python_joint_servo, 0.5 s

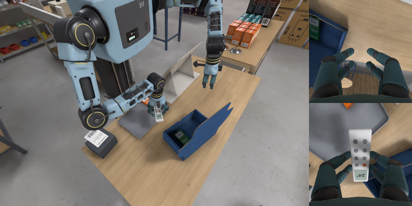R joints 10 27 -70 117 19 -94 32, 228 -50 913, 0 0 -100, 76 65 0, 37, tips 18 -27 130, 19 26 131, -19 27 131, -19 -26 131. L joints 83 50 -108 114 69 -68 -14, 424 177 1028, 10 0 -99, -10 99 -1, 28, tips 19 22 131, 19 -22 131, -19 -22 131, -19 22 131. Torso joints 902. Base. Camera 522 -482 1566, -39 54 -74, 84 53 -6
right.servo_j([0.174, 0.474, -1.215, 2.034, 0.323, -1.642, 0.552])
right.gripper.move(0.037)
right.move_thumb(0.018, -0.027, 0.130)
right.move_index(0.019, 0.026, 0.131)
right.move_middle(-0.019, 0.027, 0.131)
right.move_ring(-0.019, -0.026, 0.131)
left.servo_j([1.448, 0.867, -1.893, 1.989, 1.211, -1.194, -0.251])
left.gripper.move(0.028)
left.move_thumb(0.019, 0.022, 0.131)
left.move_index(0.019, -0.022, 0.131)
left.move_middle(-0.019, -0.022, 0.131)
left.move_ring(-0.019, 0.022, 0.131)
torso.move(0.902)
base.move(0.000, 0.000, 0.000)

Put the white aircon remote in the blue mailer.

right.servo_j([0.513, 0.232, -1.206, 1.603, 0.556, -1.587, -0.028])
right.gripper.move(0.022)
right.move_thumb(0.018, -0.018, 0.128)
right.move_index(0.019, 0.012, 0.126)
right.move_middle(-0.019, 0.012, 0.126)
right.move_ring(-0.019, -0.012, 0.126)
left.servo_j([1.448, 0.868, -1.893, 1.992, 1.209, -1.194, -0.249])
left.move_thumb(0.019, 0.021, 0.130)
left.move_index(0.019, -0.021, 0.131)
left.move_middle(-0.019, -0.021, 0.131)
left.move_ring(-0.019, 0.022, 0.132)
